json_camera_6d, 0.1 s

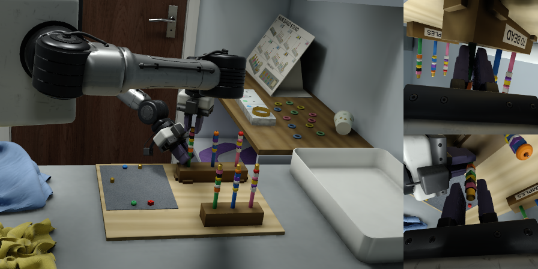R -25 -22 1702, -11 91 39, 95 21 -22, 19. L -46 69 1748, 58 79 -19, 60 -25 76, 10. Base. Camera 831, 11 -91 -39
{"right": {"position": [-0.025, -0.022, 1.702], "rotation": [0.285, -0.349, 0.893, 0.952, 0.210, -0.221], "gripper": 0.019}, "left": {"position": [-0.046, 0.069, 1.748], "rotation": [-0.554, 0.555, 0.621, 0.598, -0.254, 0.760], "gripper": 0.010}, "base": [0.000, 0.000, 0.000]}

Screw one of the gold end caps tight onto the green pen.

{"right": {"position": [-0.025, -0.022, 1.702], "rotation": [0.268, -0.353, 0.896, 0.957, 0.204, -0.205], "gripper": 0.007}, "left": {"position": [-0.046, 0.069, 1.748], "rotation": [-0.555, 0.554, 0.621, 0.597, -0.254, 0.761], "gripper": 0.005}, "base": [0.000, 0.000, 0.000]}
